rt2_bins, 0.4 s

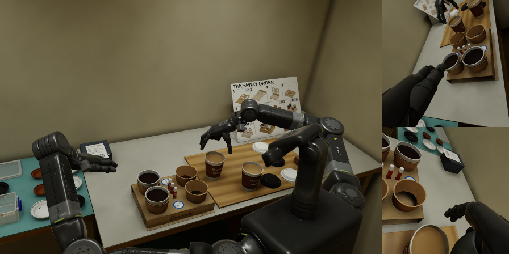R 557 -136 154, 0 0 -100, 72 69 0, 96, tips 15 -12 123, 24 105 124, 6 105 125, -10 40 66, -22 39 60. L 501 399 220, 0 0 -100, -43 90 0, 30, tips 56 -104 75, 26 -143 96, 4 -153 102, -18 -145 97, -40 -123 85. Base. Camera -311 611 933, 70 -49 -51, -54 -84 7

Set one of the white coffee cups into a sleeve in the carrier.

0 128 128 104 128 128 128 0 128 128 128 128 128 128 128 128 128 128 128 128 128 128 128 128 128 128 128 128 128 177 128 128 128 128 128 128 128 128 128 128 128 128 128 128 128 128 128 128
